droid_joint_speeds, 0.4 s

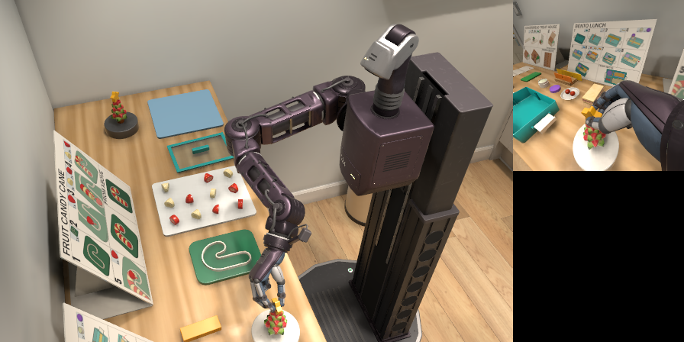R joints 86 -4 -92 98 39 -58 121, 418 295 998, -13 66 -74, 98 19 0, 8, tips 16 28 105, 20 49 106, 5 48 105, -8 35 50, -18 34 45. Torso joints 642. Base. Camera 619 842 1968, -20 -69 -70, -96 28 0

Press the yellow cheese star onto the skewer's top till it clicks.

[0.00, 0.01, 0.00, 0.01, 0.01, 0.02, -0.01, 0.67, -0.006, -0.027, 0.000, 0.001, 0.028, -0.001, 0.001, 0.026, 0.000, 0.000, -0.002, 0.002, -0.001, 0.000, 0.003, 0.000, 0.000, 0.000, 0.000]
